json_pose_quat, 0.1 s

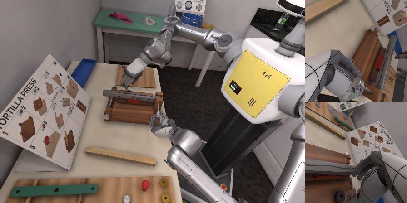R 567 -298 139, 20 -19 -96, 86 50 8, 41, tips 14 22 134, 25 79 135, 6 80 135, -11 43 71. L 473 -85 106, -32 -94 -9, -63 14 77, 17, tips 16 -35 134, 26 -68 135, 7 -68 135, -12 -47 60. Base. Camera 751 352 663, -34 -65 -68, -93 33 15
{"right": {"position": [0.567, -0.298, 0.139], "rotation": [0.134, 0.497, 0.856, -0.034], "gripper": 0.041, "thumb": [0.014, 0.022, 0.134], "index": [0.025, 0.079, 0.135], "middle": [0.006, 0.080, 0.135], "ring": [-0.011, 0.043, 0.071]}, "left": {"position": [0.473, -0.085, 0.106], "rotation": [0.662, 0.645, -0.362, 0.121], "gripper": 0.017, "thumb": [0.016, -0.035, 0.134], "index": [0.026, -0.068, 0.135], "middle": [0.007, -0.068, 0.135], "ring": [-0.012, -0.047, 0.060]}, "base": [0.000, 0.000, 0.000]}

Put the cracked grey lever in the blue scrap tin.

{"right": {"position": [0.570, -0.286, 0.143], "rotation": [0.207, 0.411, 0.886, -0.065], "gripper": 0.042, "thumb": [0.014, 0.021, 0.134], "middle": [0.006, 0.079, 0.136], "ring": [-0.011, 0.043, 0.070]}, "left": {"position": [0.473, -0.084, 0.106], "gripper": 0.002, "thumb": [0.013, -0.051, 0.129], "index": [0.025, -0.061, 0.132], "middle": [0.007, -0.059, 0.131]}}
